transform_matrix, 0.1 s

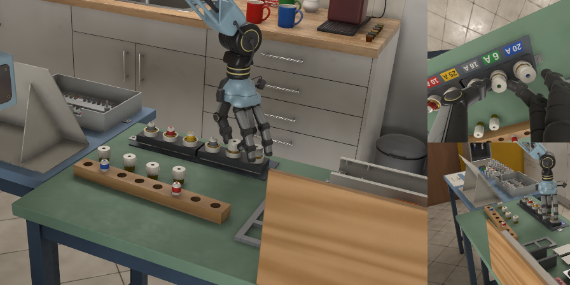R 876 -127 73, -1 -3 -100, -32 -95 3, 27, tips 0 -26 175, 30 95 176, 0 25 178, -30 95 176. Camera -410 -792 742, 79 45 -43, 51 -86 5
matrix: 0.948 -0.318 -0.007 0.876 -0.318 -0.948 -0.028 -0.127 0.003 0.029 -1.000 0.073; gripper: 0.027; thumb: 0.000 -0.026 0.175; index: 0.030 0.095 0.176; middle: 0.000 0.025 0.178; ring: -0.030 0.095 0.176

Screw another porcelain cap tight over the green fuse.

matrix: 0.889 -0.458 -0.011 0.876 -0.458 -0.889 -0.027 -0.128 0.002 0.029 -1.000 0.074; gripper: 0.012; thumb: 0.000 -0.010 0.169; middle: 0.000 0.001 0.169
